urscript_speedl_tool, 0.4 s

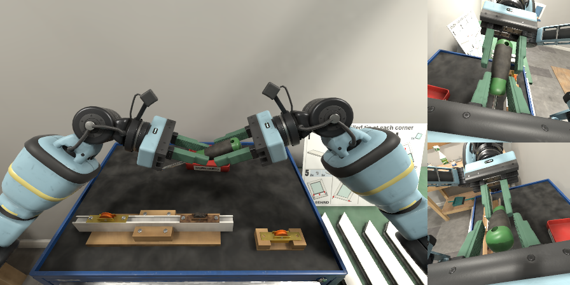R 15 265 310, -92 40 0, 0 0 100, 50. L -24 274 312, 94 35 0, -1 2 -100, 27. Base. Head 0 38. Camera 480, 0 61 79, 100 0 0

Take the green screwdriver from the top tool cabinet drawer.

speedl(in_tool([-0.002, 0.001, -0.003, 0.00, 0.00, 0.00]), a=5) # right
rq_move(140) # right
speedl(in_tool([0.000, 0.000, 0.000, 0.00, 0.00, 0.00]), a=5) # left
rq_move(255) # left
set_base([0.000, 0.000, 0.000])
set_head([0.00, 0.00])
